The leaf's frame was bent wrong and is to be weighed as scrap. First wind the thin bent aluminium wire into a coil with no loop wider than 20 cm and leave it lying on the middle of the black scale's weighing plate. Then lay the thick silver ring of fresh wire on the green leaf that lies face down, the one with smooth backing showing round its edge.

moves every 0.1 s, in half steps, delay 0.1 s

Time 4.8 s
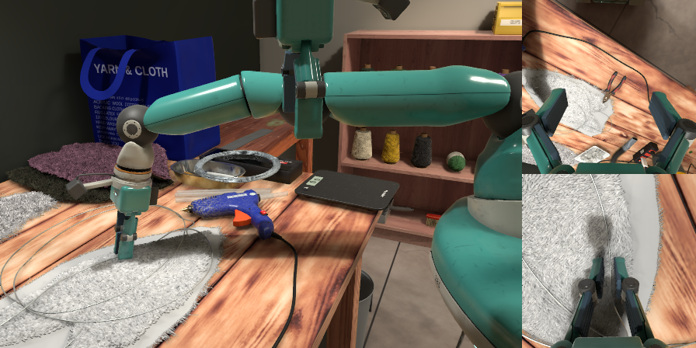C522 R435606421479597489445497583012e519539425 L511531361500600500507500400096e569467319

hold
R500506500500500500494
R500506500500500500494
R500506500500500500494
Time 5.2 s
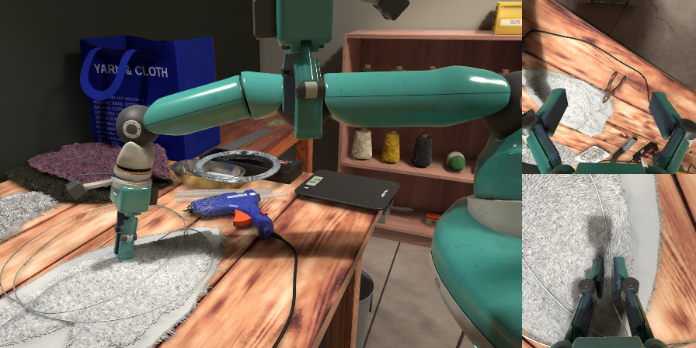C522 R435606421479597489445498584012e519539425 L511532361500600500507500400096e569467319

hold
hold
hold
hold
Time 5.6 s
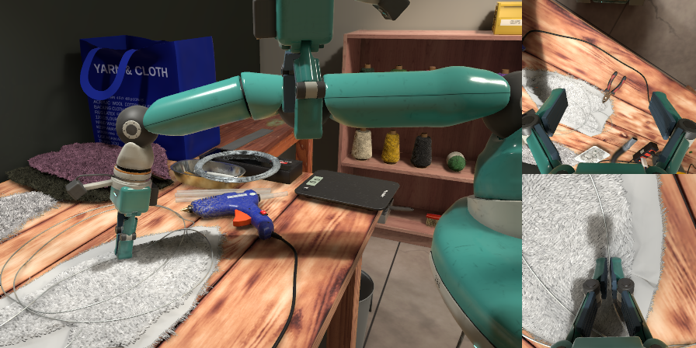C522 R435606420479597489445498584004e519539425 L511532361500600500507500400096e569467319

hold
hold
hold
hold
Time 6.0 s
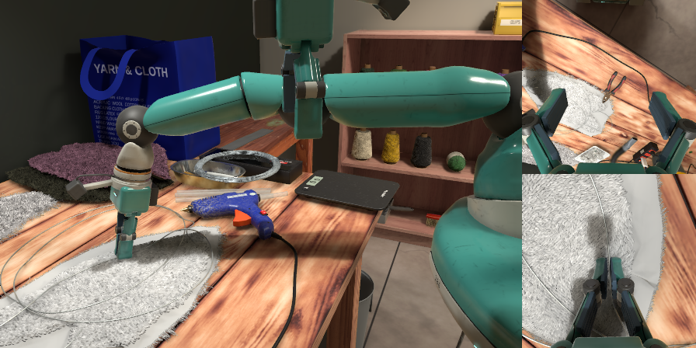C522 R435606420479597489445498584004e519539425 L511532361500600500507500400096e569467319

hold
hold
hold
hold
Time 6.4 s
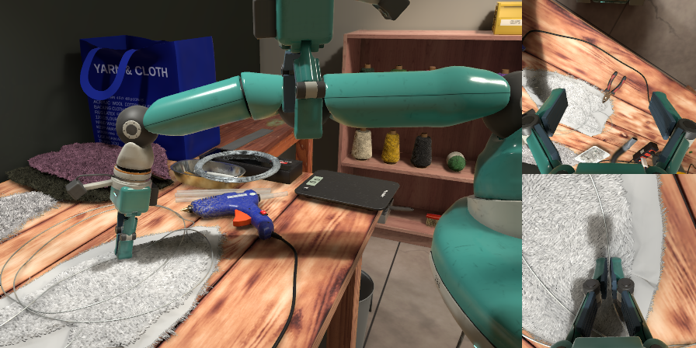C522 R435606420479597489445498584004e519539425 L511532361500600500507500400096e569467319

hold
hold
hold
hold
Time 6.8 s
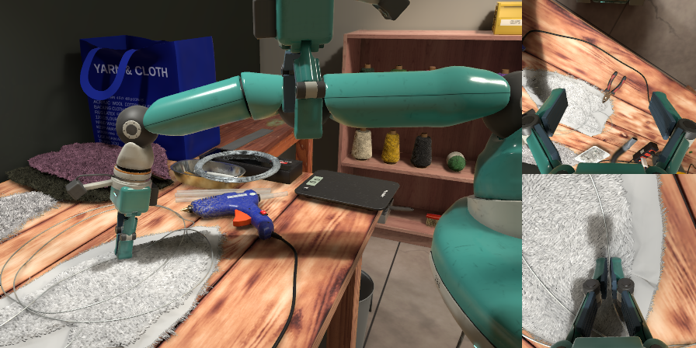C522 R435606420479597489445498584004e519539425 L511532361500600500507500400096e569467319

hold
hold
hold
hold
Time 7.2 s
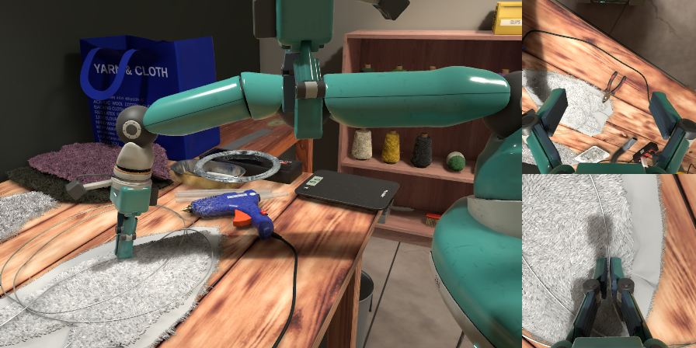C522 R435606420479597489445498584004e519539425 L511532361500600500507500400096e569467319

hold
hold
hold
hold
